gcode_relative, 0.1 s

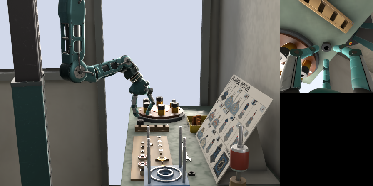R 355 100 58, 0 0 -100, -98 22 0, 47, tips 0 -32 153, 27 16 153, -27 16 153. Camera -9 -1375 505, 23 95 -23, 97 -24 -2

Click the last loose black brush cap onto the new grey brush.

G91 G1 X-0.3 Y-0.5 Z-1.6 A0.0 B0.0 C-0.2 S46.4
